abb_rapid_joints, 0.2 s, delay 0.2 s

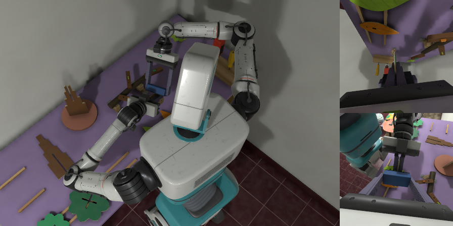R joints 99 44 -97 96 -48 82 115, 391 -106 208, -37 45 -81, 89 43 -17, 89. L joints 44 27 -62 126 -135 57 24, 386 -113 159, 29 -79 -54, 88 44 -18, 3. Torso joints 383. Base. Camera -269 353 1422, 38 -31 -87, -60 -80 2
T_ROB_R: MoveAbsJ [99.2,44.2,-97.1,95.8,-48.3,82.3,115.1], vmax, fine, tool0;
T_ROB_R: g_MoveTo 88.9;
T_ROB_L: MoveAbsJ [43.6,26.8,-62.4,125.6,-135.1,57.0,24.4], vmax, fine, tool0;
T_ROB_L: g_MoveTo 2.8;
Set_torso [383.3];
Set_base [0.0,0.0,0.0];

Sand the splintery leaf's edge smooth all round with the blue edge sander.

T_ROB_R: MoveAbsJ [96.9,41.4,-97.1,90.9,-47.7,82.7,112.3], vmax, fine, tool0;
T_ROB_R: g_MoveTo 79.3;
T_ROB_L: MoveAbsJ [43.8,26.5,-62.3,125.4,-135.4,57.1,24.7], vmax, fine, tool0;
T_ROB_L: g_MoveTo 0.0;
